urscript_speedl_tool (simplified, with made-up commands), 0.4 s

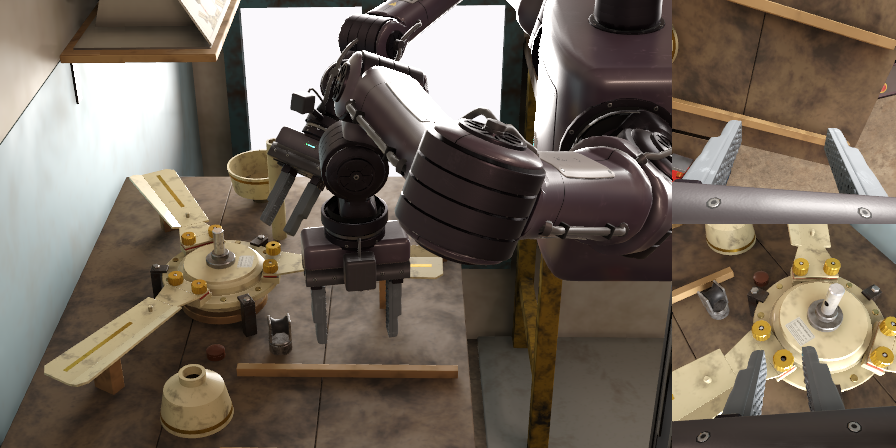R -99 753 1303, -48 68 -56, -82 -13 55, 29. L 1 717 1001, 0 100 1, 99 0 12, 67. Base. Camera 861, -2 50 86, 100 3 0

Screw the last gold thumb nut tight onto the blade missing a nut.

right: speedl(in_tool([0.017, 0.006, 0.012, 0.45, -0.89, -1.19]), a=5)
right: rq_move(189)
left: speedl(in_tool([-0.001, -0.001, 0.001, 0.00, 0.00, 0.00]), a=5)
left: rq_move(99)
set_base([0.000, 0.000, 0.000])
